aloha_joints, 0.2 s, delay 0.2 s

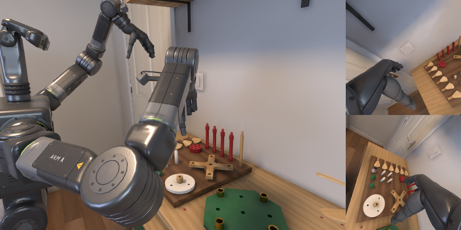R joints 93 66 -54 103 108 -86 -20, 443 -278 233, 9 -1 -100, 49 87 3, 96, tips 15 -12 123, 24 105 124, 6 106 125, -10 40 67, -21 39 60. L joints 128 19 -61 70 76 -115 48, 482 103 453, 0 0 -100, -100 0 0, 96, tips 15 12 123, 21 -106 124, 4 -106 125, -13 -107 122, -28 -104 102. Torso joints 249. Base. Camera 113 -785 437, 49 83 -27, 86 -52 -4
[2.232, 0.326, -1.056, 1.228, 1.333, -2.009, 0.836, 1.00, 0.015, 0.012, 0.123, 0.021, -0.106, 0.124, 0.004, -0.106, 0.125, -0.013, -0.107, 0.122, -0.028, -0.104, 0.102, 1.631, 1.152, -0.947, 1.803, 1.879, -1.494, -0.349, 1.00, 0.015, -0.012, 0.123, 0.024, 0.105, 0.124, 0.006, 0.106, 0.125, -0.010, 0.040, 0.067, -0.021, 0.039, 0.060, 0.249, 0.000, 0.000, 0.000]

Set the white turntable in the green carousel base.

[2.232, 0.326, -1.056, 1.228, 1.333, -2.009, 0.836, 1.00, 0.015, 0.012, 0.123, 0.021, -0.106, 0.124, 0.004, -0.106, 0.125, -0.013, -0.107, 0.122, -0.028, -0.104, 0.102, 1.613, 1.158, -0.957, 1.791, 1.923, -1.532, -0.323, 1.00, 0.015, -0.012, 0.123, 0.024, 0.105, 0.124, 0.006, 0.106, 0.125, -0.010, 0.040, 0.067, -0.021, 0.039, 0.060, 0.249, 0.000, 0.000, 0.000]
